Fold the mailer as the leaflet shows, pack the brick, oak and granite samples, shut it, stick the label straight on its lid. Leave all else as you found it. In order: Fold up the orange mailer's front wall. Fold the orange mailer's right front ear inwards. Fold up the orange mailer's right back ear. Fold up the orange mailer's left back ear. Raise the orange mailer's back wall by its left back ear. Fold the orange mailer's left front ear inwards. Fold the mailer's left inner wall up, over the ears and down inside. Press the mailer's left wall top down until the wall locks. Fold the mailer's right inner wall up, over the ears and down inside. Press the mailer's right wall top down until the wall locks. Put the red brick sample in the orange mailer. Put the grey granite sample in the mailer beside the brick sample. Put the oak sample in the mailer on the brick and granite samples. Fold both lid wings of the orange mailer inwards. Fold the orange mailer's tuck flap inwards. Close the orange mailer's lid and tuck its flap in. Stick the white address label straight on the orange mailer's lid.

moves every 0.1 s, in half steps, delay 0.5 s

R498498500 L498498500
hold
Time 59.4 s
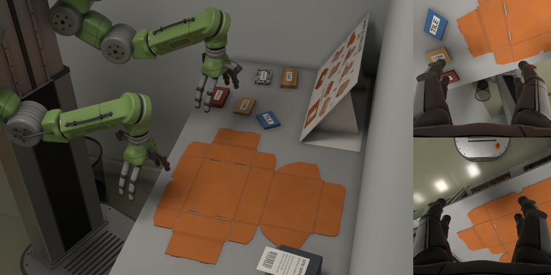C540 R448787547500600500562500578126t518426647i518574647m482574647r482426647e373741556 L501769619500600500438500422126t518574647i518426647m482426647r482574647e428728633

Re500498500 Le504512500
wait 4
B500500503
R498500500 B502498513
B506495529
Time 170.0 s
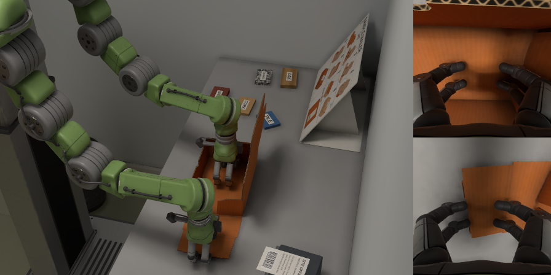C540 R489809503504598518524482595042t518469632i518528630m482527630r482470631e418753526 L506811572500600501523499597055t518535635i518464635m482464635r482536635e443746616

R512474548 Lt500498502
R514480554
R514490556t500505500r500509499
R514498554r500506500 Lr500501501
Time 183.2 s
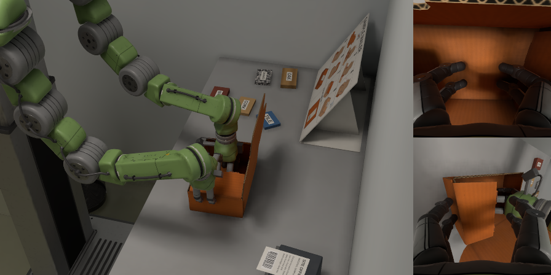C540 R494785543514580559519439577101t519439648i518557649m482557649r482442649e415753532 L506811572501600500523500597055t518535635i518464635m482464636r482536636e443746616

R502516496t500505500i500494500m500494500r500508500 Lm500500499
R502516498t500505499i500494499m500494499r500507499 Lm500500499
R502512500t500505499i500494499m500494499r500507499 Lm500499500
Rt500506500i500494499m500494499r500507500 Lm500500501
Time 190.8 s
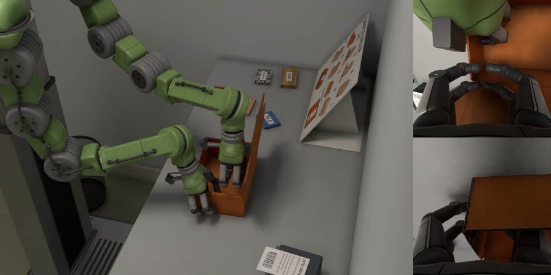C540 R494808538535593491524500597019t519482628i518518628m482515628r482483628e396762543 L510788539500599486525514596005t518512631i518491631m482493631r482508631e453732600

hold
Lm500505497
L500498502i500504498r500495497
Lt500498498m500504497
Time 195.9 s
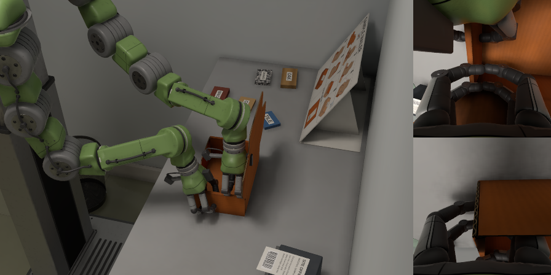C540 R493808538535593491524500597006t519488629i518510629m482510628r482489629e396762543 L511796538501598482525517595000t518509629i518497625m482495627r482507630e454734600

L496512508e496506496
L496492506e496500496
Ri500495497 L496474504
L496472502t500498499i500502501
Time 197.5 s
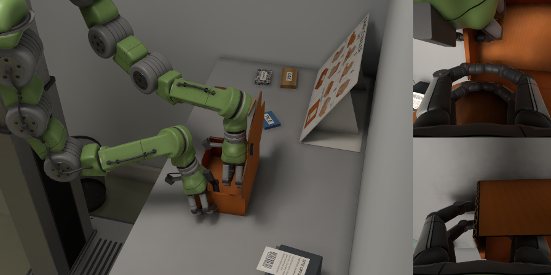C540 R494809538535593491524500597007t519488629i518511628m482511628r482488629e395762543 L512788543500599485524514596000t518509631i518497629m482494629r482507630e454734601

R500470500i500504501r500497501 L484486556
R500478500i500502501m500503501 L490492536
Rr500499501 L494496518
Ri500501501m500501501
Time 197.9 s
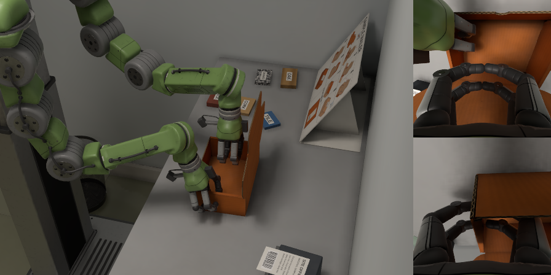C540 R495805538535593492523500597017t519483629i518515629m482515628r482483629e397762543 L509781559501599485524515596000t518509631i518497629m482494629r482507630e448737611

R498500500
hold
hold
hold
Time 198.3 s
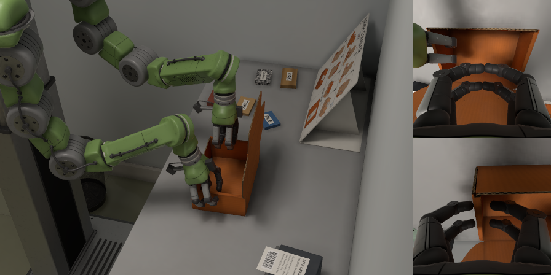C540 R496799538535593492523500597026t519479630i518521630m482521630r482479630e399761543 L506779570500599485524514596000t518509631i518497629m482494629r482507630e443739618

R496498500
R494498502
R496498502
hold
hold
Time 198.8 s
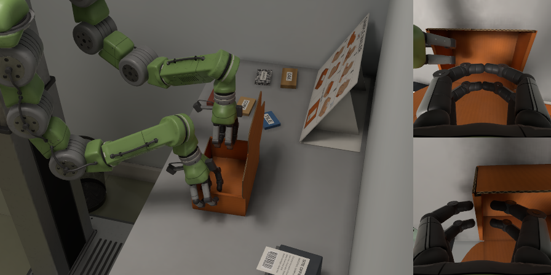C540 R496799538535593492523500597026t519479630i518521631m482521631r482479631e399761543 L506779570500599485524514596000t518509631i518497629m482494629r482507630e443738618

Rt500500501
Rt500496505i500504504m500504504r500496504
Rt500484513i500518514m500518514r500482514
Rt500467516i500537517m500537517r500463517 Li500501500
Rt500457511i500541511m500541511r500459511 Li500501500
Rt500469504i500533502m500533502r500467502 Li500500501
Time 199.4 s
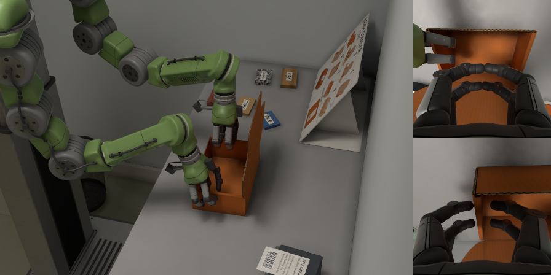C540 R495799538535593492523500597026t519479630i518521631m482521631r482479631e399761543 L506779570500599485524514596000t518509631i518497629m482494629r482507630e443738618

Rt500480498i500519498m500519498r500481498 Li500500501
Li500501500
Li500501500
Ri500501500
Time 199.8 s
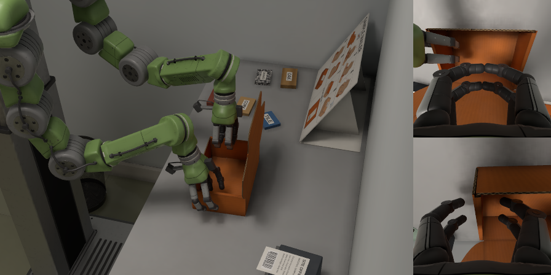C540 R495799538535593492523500597078t519454646i518548647m482548647r482452647e399761543 L506779570500599485524514596000t518509631i518497629m482494629r482507630e443738618

Li500501500r500497499
Lt500504503i500495505m500496504r500502503
Lt500518513i500475517m500477516r500522516
Lt500543518i500452521m500450520r500549519
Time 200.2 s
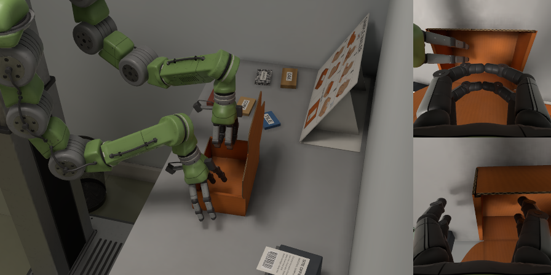C540 R495799538535593492523500597126t519427646i518573647m482574647r482427647e399761543 L506779570500599485524514596000t518509631i518497629m482494629r482507630e443738618

Lt500554512i500437512m500438512r500562512
Lt500543502i500454501m500456501r500544501
Lt500523497i500474495m500476495r500524495
Lt500510498
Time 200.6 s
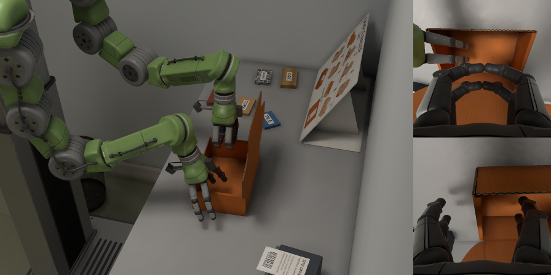C540 R495799538535593492523500597126t519426646i518574647m482574646r482426647e399761543 L506779570500599485524514596002t518512633i518494632m482492632r482508632e443738618

Lm500496499
Lt500503500
R498498500t499503501i500498500m500498500r500502500 L498498502t500497500i500501500m500502500r500498500
R496488500t499507501i500495500m500495500r500505500 L496498510500494500500t500491500i500507500m500508500r500492500
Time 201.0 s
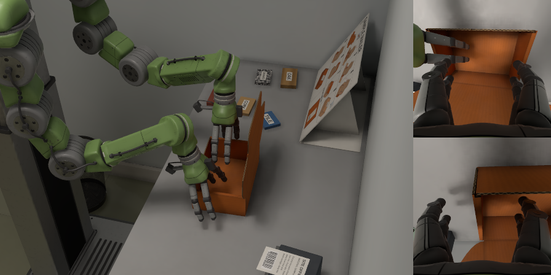C540 R495799538535593492523500597126t519426646i518574647m482574646r482426647e399761543 L506779570500599485524514596121t518568648i518432649m482431649r482569649e443738618

R492472500i500495500m500495500r500505500 L494500524502486500500t500487499i500512500m500513500r500488500
R486452494500494500500t500504500i500495500m500495500r500505500 L490502546502474502500t500490500i500511500m500511500r500489500
R480434486500484502500t500502500i500496500m500495500r500505500 L485500566502462502500t500492500i500511500m500511500r500489500
R480442470498468502500t500502500i500496500m500495500r500505500 L483502578504454504500t500494500i500511500m500511500r500489500
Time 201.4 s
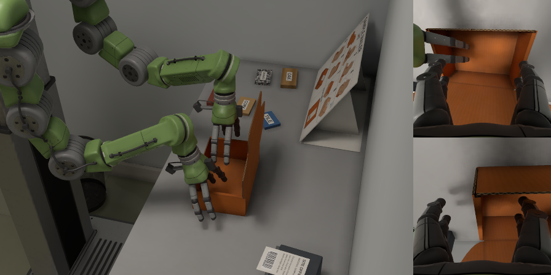C540 R495799538535593492523500597126t519426646i518574647m482574646r482426647e399761543 L506779570500599485524514596126t518576647i518426647m482425647r482575646e443738618

R482464454498456502500t500502500i500496500m500496500r500504500 L483504582504452504500i500511500m500511500r500489500
R486482442498452504500t500503500i500496500m500496500r500504500 L483504584504450504500t500495500i500504500m500504500r500496500
R488488440498452504500i500496500m500496500r500504500 L483504584506450504500t500493500i500504500m500504500r500495500e470508530
R488490442498452504500t500503500i500496500m500496500r500504500 L483504584506450504500t500495500m500502500r500498500
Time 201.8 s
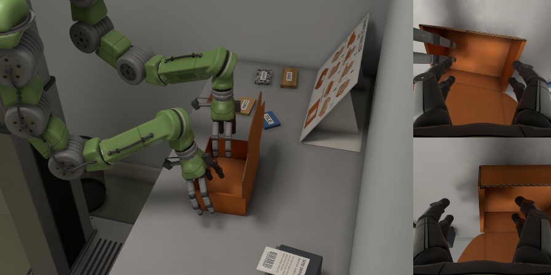C540 R493791537535593493519500598118t518433647i518567647m482567647r482433647e399760543 L505779577501599486510513599107t518562647i518439647m482439647r482562647e440739621

R488490444496450504500t500503500i500496500m500496500r500504500 L483504584506450504500t500491501i500521499m500521499r500479499
R488492444496450504500t500504500i500496500m500496500r500504500 L483504584504450504500t500500499i500502500m500502500r500499500
R486492444498450504500i500496500m500496500r500504500 L483504584504450504500t500497500i500504500m500504500r500496500
R488492444498450502500t500503500i500496500m500495500r500504500 L483504586506450506500t500501499i500491500m500492500r500509500
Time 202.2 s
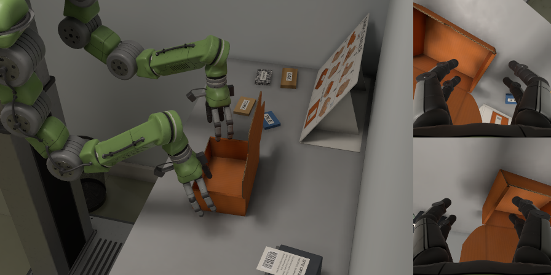C540 R490784527534594503488501599110t518436647i518562647m482562647r482439647e400759540 L501780595503599489473511596090t518555647i518449647m482449647r482551647e432740629

R488492442496450502500t500503500i500496500m500495500r500504500 L483504586506452506500r500505500
R488492442496452504500t500504500i500496500m500495500r500505500 L481504588506452504500
R488490444498452504500t500504500i500496500m500495500r500505500 L481504592506452502500
R488490442498450504500t500504500i500495500m500495500r500505500 L481504590504456502500m500499500
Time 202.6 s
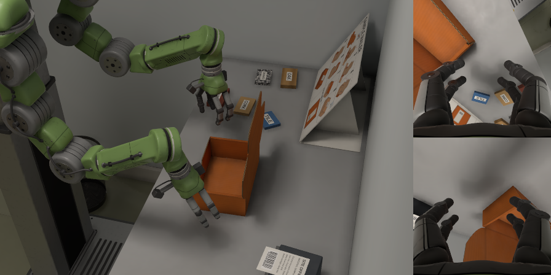C540 R487782514527595515448502586100t518441647i518557647m482556647r482444647e406755533 L497781616503600494436507576076t518549647i518457647m482457647r482543647e423740635

R488490438496450502500t500504500i500495500m500495500r500505500 L483502580504464502500
R486490440496454502500t500504500i500495500m500495500r500505500 L488502560504476502500
R486490442498460502500t500504500i500495500m500495500r500505500 L492500538502486502500
R490492454498470502500t500504500i500495500m500495500r500505500 L496500520502494502500
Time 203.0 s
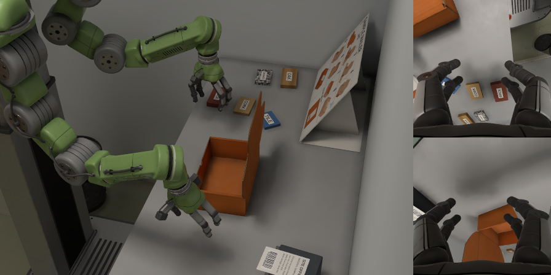C540 R485781503520596521424501565092t518445647i518553647m482551647r482449647e410751528 L494782632502600497415503552081t518548646i518452647m482453647r482548647e420739637

R492494472498482500500t500504500i500495500m500495500r500505500 L498500506502498500500
R494496486498490500500t500504500i500495500m500495500r500505500
Rt500504500i500495500m500495500r500505500
R498498502498500500500t500504500i500495500m500495500r500505500
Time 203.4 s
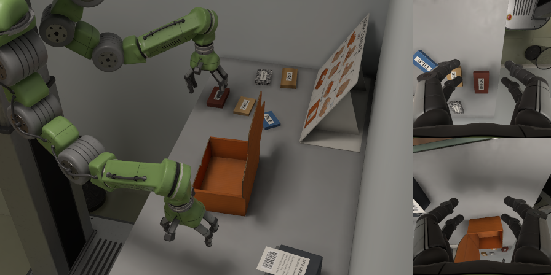C540 R482779490510596525406500535081t518450647i518547647m482545647r482454647e416742519 L492782647500600499405501531081t518548646i518452647m482452647r482548647e417738639

R500498502t500504500i500495500m500495500r500505500
Rt500504500i500495500m500495500r500505500
Rt500505500i500495500m500495500r500505500
Rt500505500i500495500m500495500r500505500
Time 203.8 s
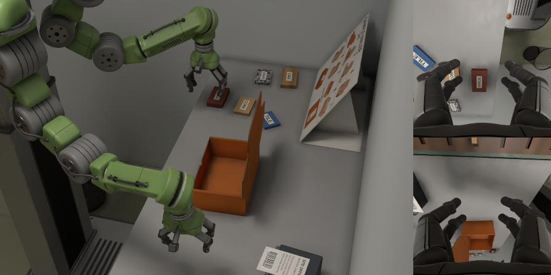C540 R481779484506596526403500523071t518455647i518541647m482540647r482460647e418736515 L491782649500600500404500529081t518548646i518452647m482452647r482548647e417738639

Rt500505500i500495500m500495500r500505500e500488500 Le506510502
Rt500506500i500495500m500495500r500505500
Rt500506500i500495500m500495500r500505500e498490502 Le508518500
Rt500506500i500495500m500495500r500505500
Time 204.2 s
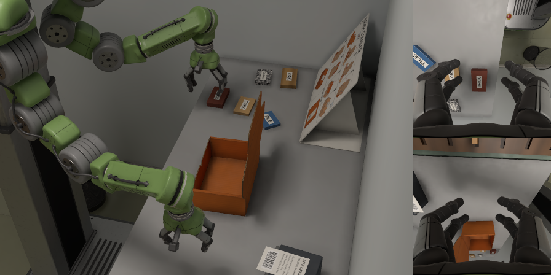C540 R481779484506597525403500523060t518460647i518536647m482534647r482466647e419736515 L491783649500600500404500529081t518548646i518452647m482452647r482548647e417738639

Rt500506500i500495500m500495500r500505500
Rt500506500i500495500m500495500r500505500
Rt500506500i500495500m500495500r500505500
Rt500506500i500495500m500495500r500505500
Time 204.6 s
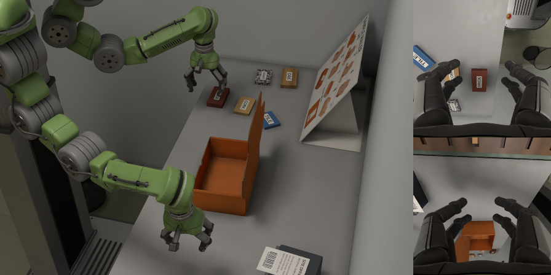C540 R481779484506597525403500523047t518467647i518530647m482528647r482471647e418735515 L491782649500600500404500529081t518548646i518452647m482452647r482548647e417739639

Rt500506500i500495500m500495500r500505500
Rt500506500i500495500m500495500r500505500 B500502500
Rt500506500i500495500m500495500r500505500 B501510500
Rt500506500i500495500m500495500r500505500 B502524500
